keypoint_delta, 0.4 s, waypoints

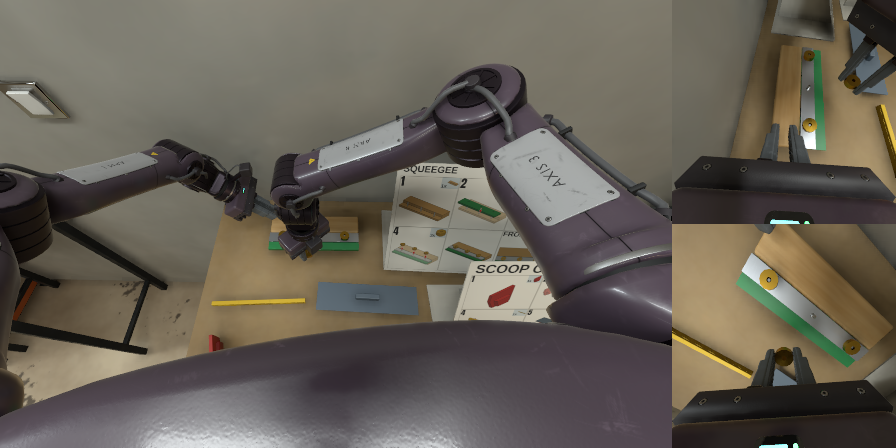R -69 668 300, 0 100 0, 75 0 66, 25. L -173 664 416, 64 76 0, 0 -1 -100, 13. Base. Head -8 60. Camera 1583, 0 87 50, 100 0 0

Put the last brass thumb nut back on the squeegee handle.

R505500538533499496465499503 L500500500 B500500500 E499500
